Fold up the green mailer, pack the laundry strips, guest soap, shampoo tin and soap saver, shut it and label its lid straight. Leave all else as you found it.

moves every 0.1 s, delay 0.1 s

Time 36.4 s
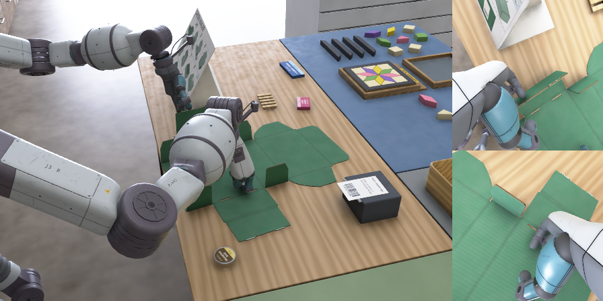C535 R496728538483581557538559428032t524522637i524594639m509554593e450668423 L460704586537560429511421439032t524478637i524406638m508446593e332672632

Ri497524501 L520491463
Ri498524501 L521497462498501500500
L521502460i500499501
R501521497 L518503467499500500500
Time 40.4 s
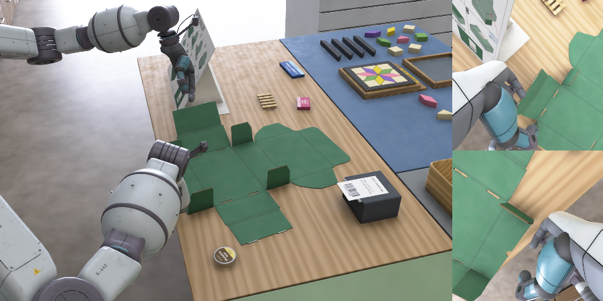C535 R450717512467541585520591464032t523522637i524595638m509554593e424670368 L462692590507564423481425436039t522483646i522400647m508446593e341664634

L525501456503516498500
L524505457504517498500
L522511458504517497500
L521517459503516497500
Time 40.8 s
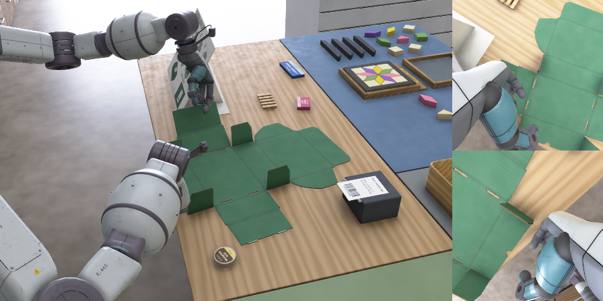C535 R450716512467541585520591464032t523522637i524595638m509554593e424670368 L471693574492567427465429439039t522483645i522400647m508446593e355665627

L519524461503516498500
L518528462503516498500e526505478
L517532464503516498500
L515535465503516497500
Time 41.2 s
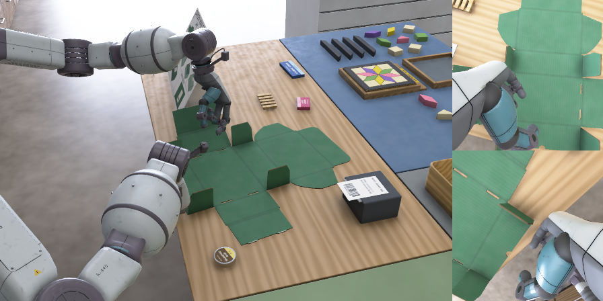C535 R450717512467541585520591464032t523522637i524595638m509554593e424670368 L479703557476571434448433447040t522483645i522400647m508446593e368667618

L514538466504516497500
L513539469503514497500
L508540480502509498500
R502500500 L503541492
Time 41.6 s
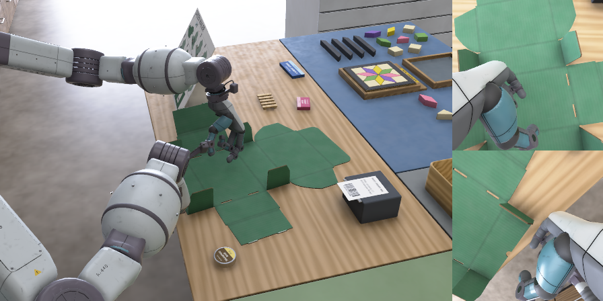C535 R450717512467541585520591464032t523522637i524595638m509554593e424670368 L485720544464574444435436458040t522483645i522400647m508446593e378671606

R510499500 L500537499e496511494
R518497500 L499530500
R521490502 L496527499i499492501
R521482506 L495525498i498486502
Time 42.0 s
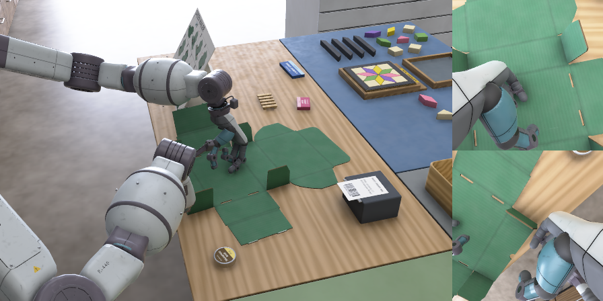C535 R454715512467541585521591464032t523522637i524595638m509554593e425670369 L487729544467577446432441457033t522483645i524413644m508446593e378673603

R524479510 L494523497i497482503
R528480513 Li497478503
R531483514e517496517 Li497475503
R534488514e517496518 Li496473502
